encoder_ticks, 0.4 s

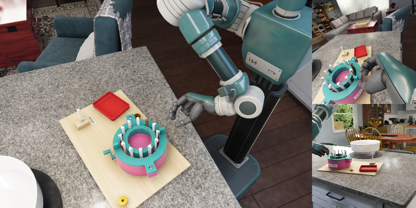R joints 118 -1 -121 115 -92 109 47, 466 -26 149, 76 -18 -63, -22 -97 0, 19, tips 15 29 125, 23 64 125, 6 63 125, -10 40 66, -21 40 60. Torso joints 723. Base. Camera 785 282 721, -41 -52 -75, -78 62 -1
3388,2037,672,3354,998,3293,2580,19,15,29,125,23,64,125,6,63,125,-10,40,66,-21,40,60,723,0,0,2048

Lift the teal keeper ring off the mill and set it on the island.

3342,2029,651,3317,990,3313,2625,19,15,29,124,23,64,125,6,63,125,-10,40,66,-21,40,60,722,0,0,2048
